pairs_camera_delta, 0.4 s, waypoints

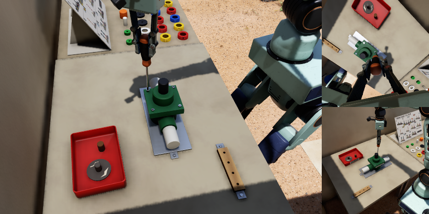R -44 -169 768, 0 68 74, -92 -30 27, 28. Base. Camera 717, 1 -67 -74

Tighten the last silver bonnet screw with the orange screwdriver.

position x=+0 y=+0 z=+4 rotation rx=+0.4 ry=+35.0 rz=+38.7 grip=-28 | base forward=+0 left=+0 turn_left=+0.0
